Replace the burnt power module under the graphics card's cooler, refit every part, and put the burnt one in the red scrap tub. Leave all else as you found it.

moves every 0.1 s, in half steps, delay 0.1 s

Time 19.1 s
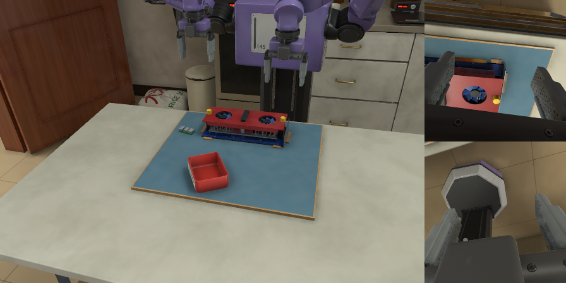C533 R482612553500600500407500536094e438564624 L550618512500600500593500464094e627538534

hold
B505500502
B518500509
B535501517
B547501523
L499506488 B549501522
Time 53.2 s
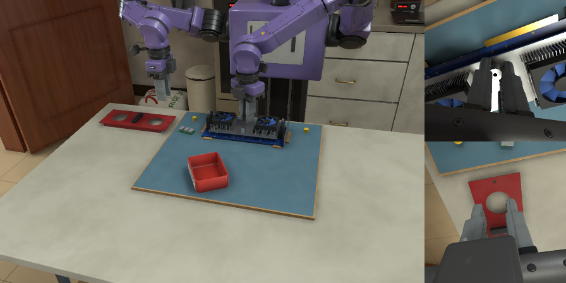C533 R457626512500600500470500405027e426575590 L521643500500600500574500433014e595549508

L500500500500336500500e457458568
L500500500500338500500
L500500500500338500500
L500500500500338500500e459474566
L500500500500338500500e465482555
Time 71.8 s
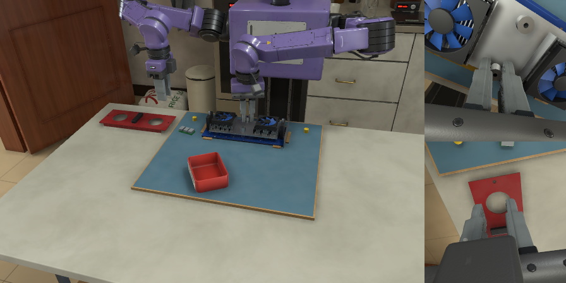C533 R457626512500600500470500405027e426575590 L521643500500600500401500488014e604577491

L500500500500338500500
L500500500500338500500e485436531
L500500500500338500500
L498500500500338500500e480438536
L498500500500338500500
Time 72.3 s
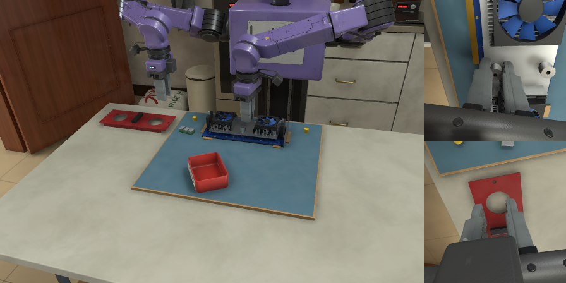C533 R457627512500600500470500405027e426575590 L521643500500600500461500408014e602564496

L498500500500338500500e475440543
L498500500500338500500
L498500500500336500500
L498500500500336500500e468444559
L500500500500338500500
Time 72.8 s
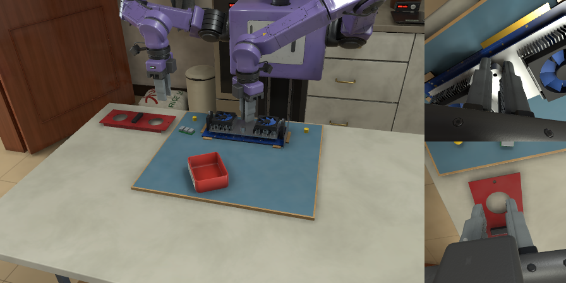C533 R457626512500600500470500405027e426575590 L521643500500600500560500420014e597552504

L500500500500338500500
L500500500500338500500e459454566
L500500500500338500500
L500496500500338500500
L500492500500346500500e460468570
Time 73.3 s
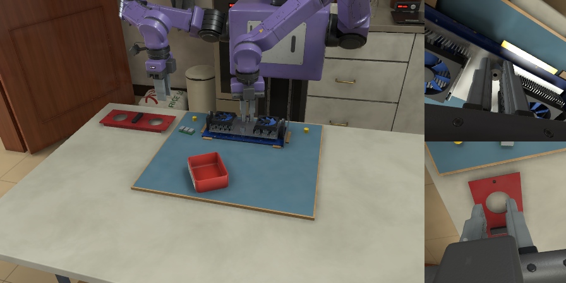C533 R457626512500600500470500405027e426575590 L521643500500600500599500513014e590542517

L500492498500384500500
hold
hold
hold
hold
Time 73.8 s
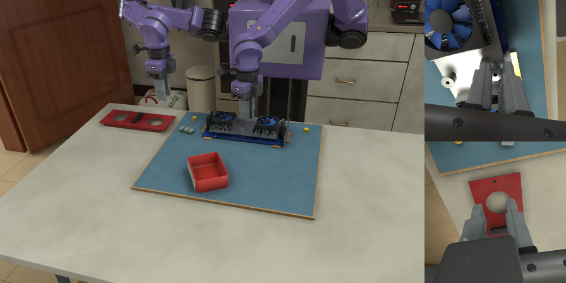C533 R457626512500600500470500405027e426575590 L521642500500600500566500575014e584538526

hold
L500484500
R502500500500502500500 L502466500
R513502494500512500500 L504444497500506500500
R530504489500526500500 L508430497500514500500
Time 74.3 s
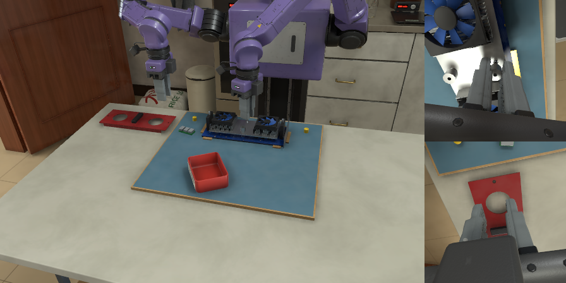C533 R457627512500600500470500405027e426575590 L521639500500600500566500575014e585538526

R557506476500552500500 L518436489500530500500
R583510463500574500500 L529448481500550500500
R603514453500594500500 L543466470500576500500e568502458
R615516449500604500500e551436412 L556476462500598500500e581514443
R621516448500608500500e561436408 L565482454500614500500e592524433
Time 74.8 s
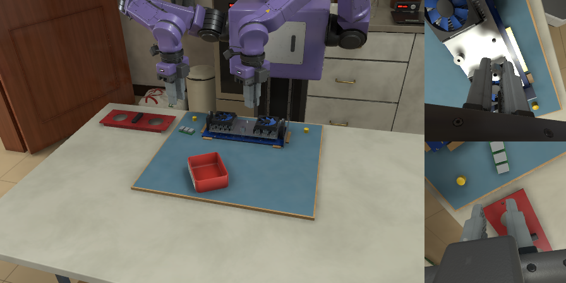C533 R469628507500600501436500423027e430568582 L525629497500600500584500554014e593535525

R621516448498610500500 L569484451500622500500e596530432
R622516446498610500500 L571486451500626498500e596538434
R620516446498610498500 L573488451500628498500
R622518446498612498500 L571490451500628498500
R621518448498612498500 L571494451500626500500
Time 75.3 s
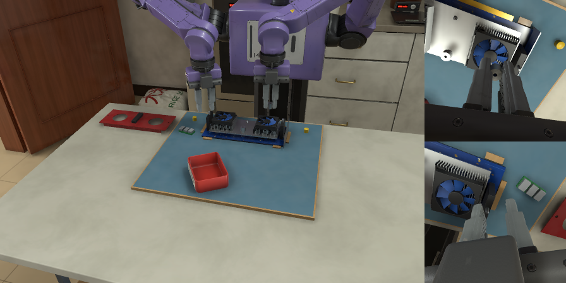C533 R491631497499600501401500484027e443556565 L538626488500600500598500478014e611540513

R621516448498610500500e617458425 L567504454500622500500e583558455
R615514449498604500500 L565516454500618500500e579564455
R596512457498586498500 L565534454500618500500e574572457
R573510467498566498500 L565548454498618500500e570576461
R545506480498542498500 L565558454498620500500e567582466
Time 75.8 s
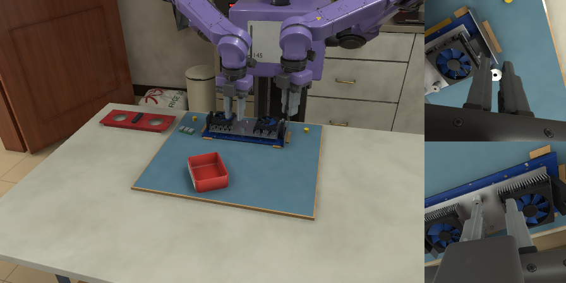C533 R512634488499600501412499548027e465548551 L551628479500600501553501415014e627551504

L563564456498616500500e564584470
L558566459498606498500
L551568467500592498500
L538566475500568498500
L525562483500546500500
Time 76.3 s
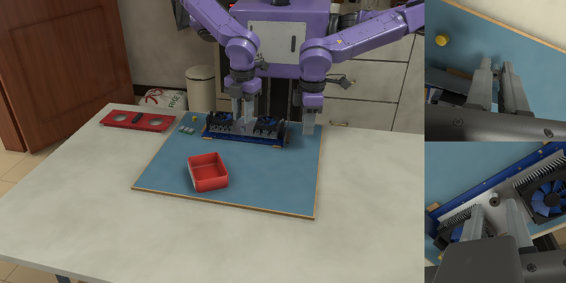C533 R516635486500600500420500560027e471547548 L562640472500600500486500401014e638566499

L513552492
L506540497498512500500
L502524500
hold
L500504500500500500500
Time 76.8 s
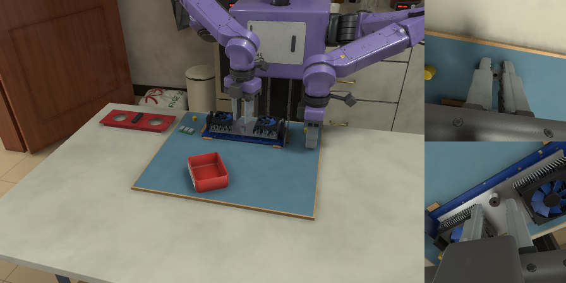C533 R516635486500600500420500560027e470547548 L564649470500600500471500404014e640572497

hold
hold
hold
R500502500502512500500 L500502500500500500513
R500504500502526500500
R500506500500544500500
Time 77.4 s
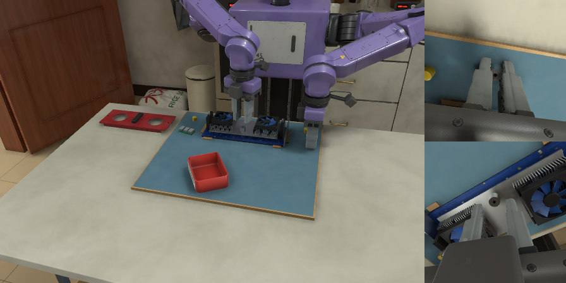C533 R516635486500600500420500560027e471547548 L564649470500600500471500404025e640572497

R502506500500556500500
R502508500500564500500
R500514500500564500500 L500496500
R500524500500550500500e522494496 L500480500e505498503
R500534500500534500500e515504491 L502460500e507490507
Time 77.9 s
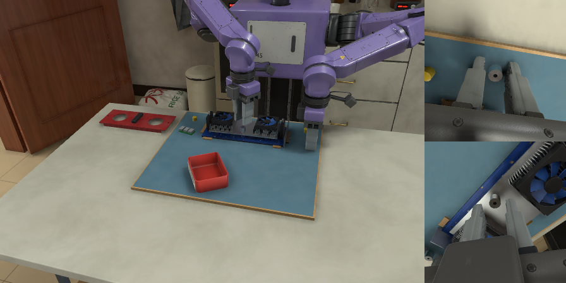C533 R516636486500600501445500583027e476544549 L564649470500600500471500404027e640572497

R500538500e506510487 L513438504e519482517
R500536500 L530424507e533476527
R500526502 L560412516e560478542
R500514502500502500473 L585408520
L589418523
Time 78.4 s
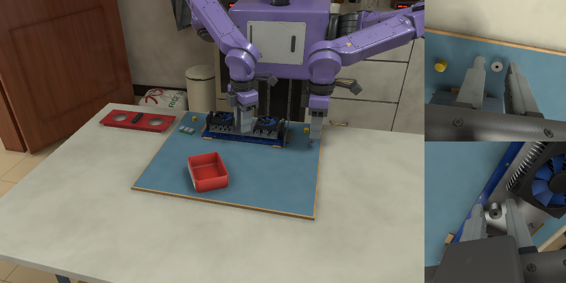C533 R516643486500600501458499591027e478546547 L567639471500600500471500404027e645569500

L577438521
L549462514
L526482508
hold
L504498501
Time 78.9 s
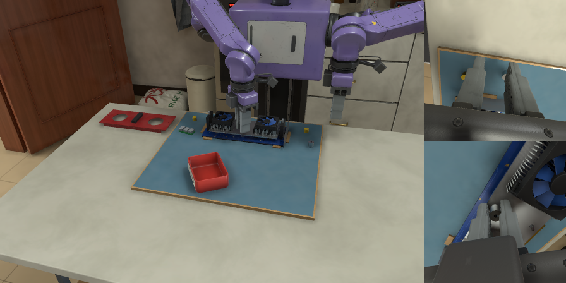C533 R516643486500600501458500591015e478546547 L580627474499600499471499404027e657568509

hold
hold
hold
R500502502500454500500
R500502502500408500500e459528489
R500502502500366500500
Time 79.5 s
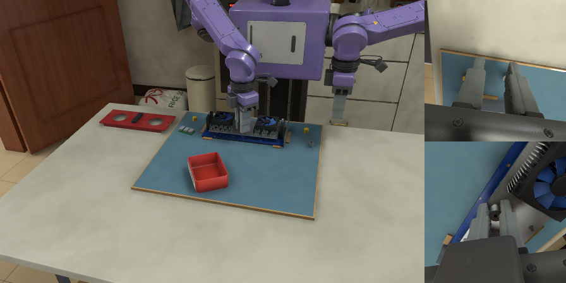C533 R516643486500600500451500587015e477546547 L581627474500600500471500404027e657568509

R500500502500348498500e436552483
R500500502502342498500
R500500502502340498500e440560484
R500500502502340498500
R500500502500340498500e449564485
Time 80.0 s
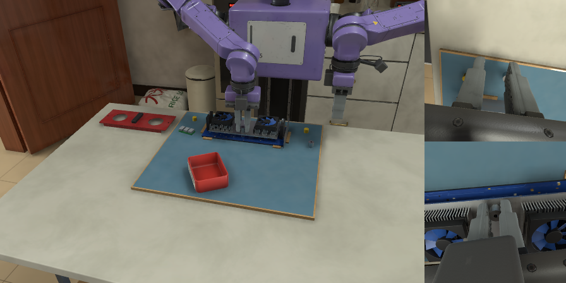C533 R517643486500600500400500510015e467554544 L581627474500600500471500404027e657568509

R500500502500340498500
R500500502500340498500e459564487
R500500502500340500500
R500500500500340500500e468562489
R500500500500340500500
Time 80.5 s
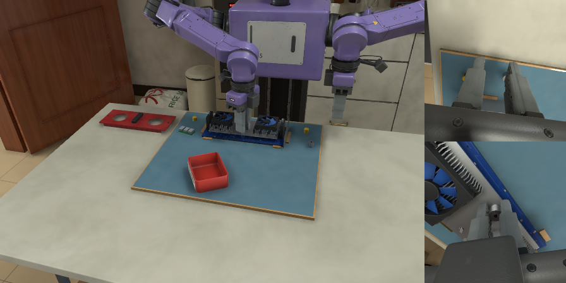C533 R517643486500600500441500420015e459565542 L581627474500600500471500404027e657568509

R500500500502340500500e474562490
R500500500502340498500
R500500500502342498500e480562491
R500500500502342498500
R500500500500342498500e485558495
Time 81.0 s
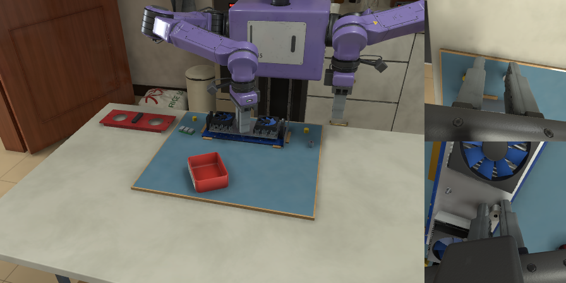C533 R517643486500600500539500408015e454576540 L581627474500600500471500404027e657568509

R500500500500342498500
R500500500500340498500e489558496
R500500500500340498500
R500500500500340498500e495560495
R500500500500342498500
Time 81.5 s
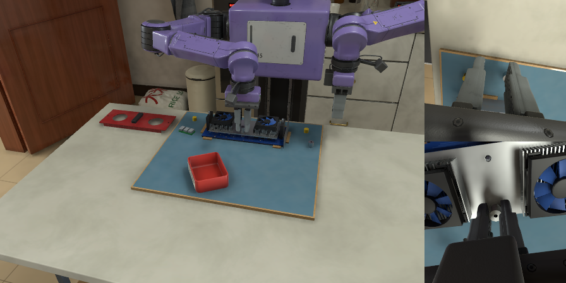C533 R516643486500600501599500486015e452586539 L581627474500600500471500404027e657568509

R500500500500350498500e499554496
R502500500500388498500
R502500500500432498500
hold
hold
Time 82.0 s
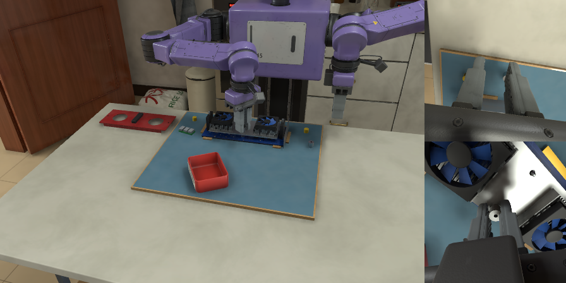C533 R516643486500600500580500560015e452594538 L581627474500600500471500404027e657568509

hold
hold
R502500500500500500510
R502500500500500500506
R500502500500508500500
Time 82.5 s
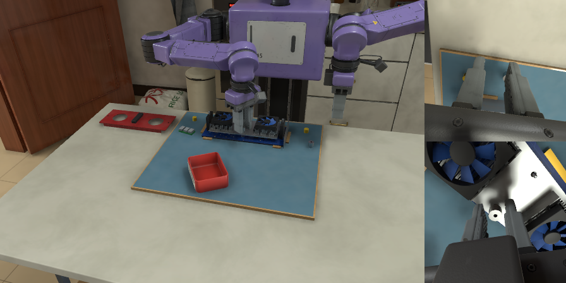C533 R517643486500600500578500562025e452595538 L581627474500600500471500404027e657568509

R498500500500548500500
R498500500500596500500e498472502
R500500500500634500500
R500500500500656500500e501454504
R500500500500662500500
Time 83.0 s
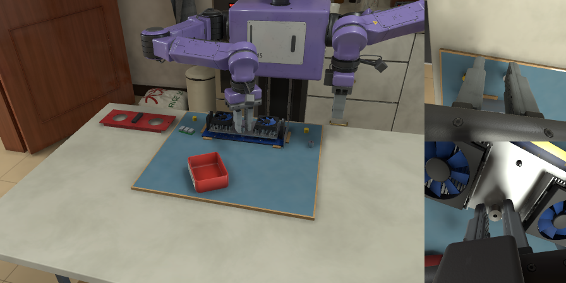C533 R517643486500600501598500521021e452591539 L581627474500600500471500404027e657568509

R500500500500666500500e505446505
R500498500500666500500
R500498500500666500500e511442506
R500498500500666502500e513444506
R500500502500666502500
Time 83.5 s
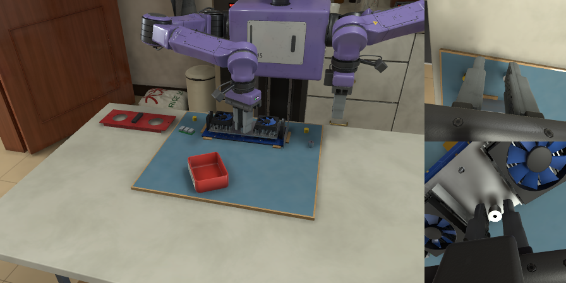C533 R517643486500600500566500424021e453581540 L581627474500600500471500404027e657568509

R500500500500666502500e517444507
R500500500500666500500
R498500500500666500500e522444510
R498498500500666500500
R498498500500666500500e530442511
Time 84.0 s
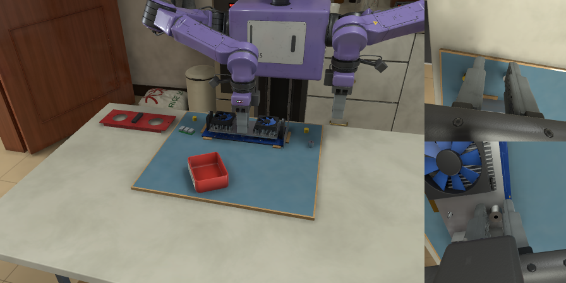C533 R517643486500600500465500406021e456570541 L581627474500600500471500404027e657568509

R500498500500666500500
R500500500500666502500e538442509
R500500500500666502500
R500500500500666500500e547444512
R500500500500666500500
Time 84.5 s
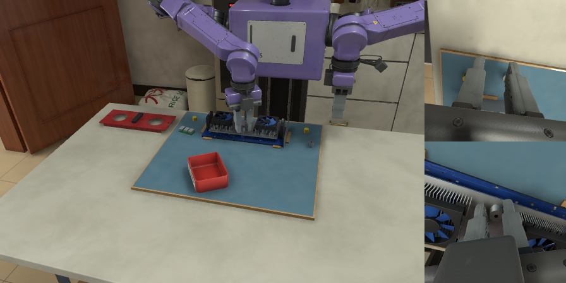C533 R517643486500600501401500487021e463559543 L581627474500600500471500404027e657568509

R500498500500666500500e556446517
R498498500500658500500
R498498498500618500500
R498498500500572500479
hold
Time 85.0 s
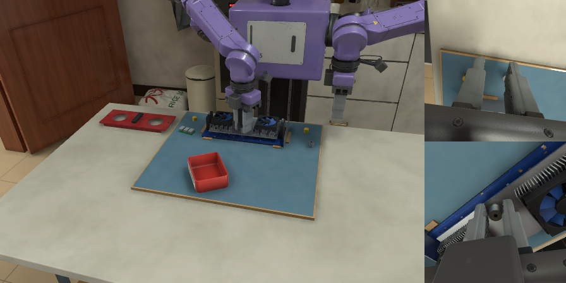C533 R517643486500600500434500575021e473549546 L581627474500600500471500404027e657568509

R500500500
hold
R500500500500492500500
R500500500500450500500e477518494
R500500500500402500500
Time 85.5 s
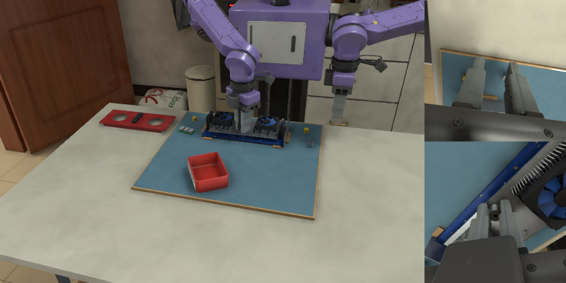C533 R517643486500600501439500579015e475547546 L581627474500600500471500404027e657568509

R500500500500362500500e443548486
R500500500500342500500
R500500500500336500500e440562484
R500500500500332498500
R500500500500332498500e449566485
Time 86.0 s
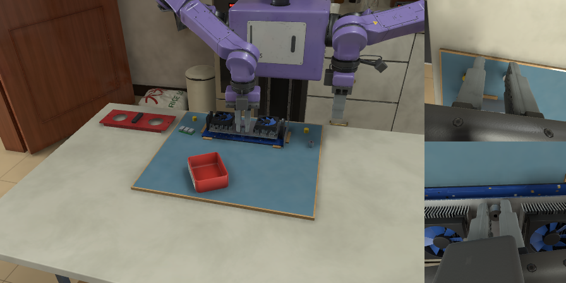C533 R516643486500600500400500503015e466555544 L581627474500600500471500404027e657568509

R500500500500332498500
R502500500500332498500e459564487
R502500500500332498500
R502500500500330498500e468566489
R502500500500330498500
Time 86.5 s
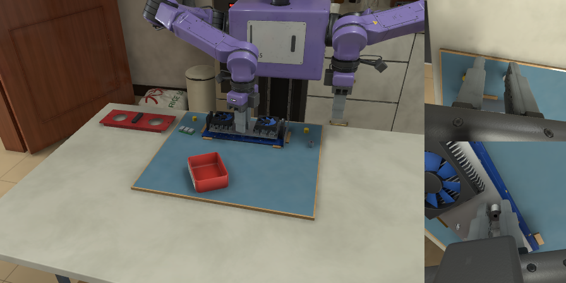C533 R516643486500600500451500413015e458566542 L581627474500600500471500404027e657568509

R502500500502330500500e474566492
R502500500502332500500
R502500500502332500500e484564491
R502500500502332498500
R502500500500330498500e487562494
